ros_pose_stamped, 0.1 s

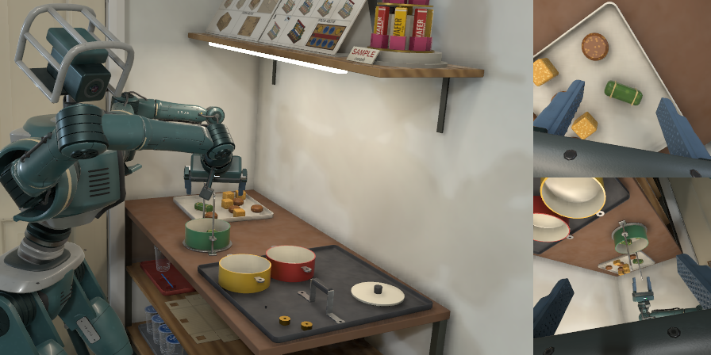R 399 -10 291, -22 68 -70, -95 -30 0, 110. L 165 643 136, -5 -18 -98, -99 15 2, 77. Base. Camera 842 -1462 725, -21 94 -26, 97 23 5
right_pose: {position: {x: 0.3986, y: -0.0095, z: 0.2906}, orientation: {x: -0.744, y: 0.544, z: 0.313, w: 0.230}}
right_gripper: {position: 0.1100}
left_pose: {position: {x: 0.1654, y: 0.6429, z: 0.1361}, orientation: {x: 0.649, y: -0.755, z: 0.053, w: 0.078}}
left_gripper: {position: 0.0773}
base: {forward: 0.0000, left: 0.0000, turn_left: 0.000}

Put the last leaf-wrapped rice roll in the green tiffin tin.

right_pose: {position: {x: 0.3987, y: -0.0096, z: 0.2902}, orientation: {x: -0.744, y: 0.544, z: 0.313, w: 0.230}}
left_pose: {position: {x: 0.1548, y: 0.6668, z: 0.1051}, orientation: {x: 0.601, y: -0.793, z: 0.062, w: 0.080}}
base: {forward: 0.0000, left: -0.0001, turn_left: 0.000}
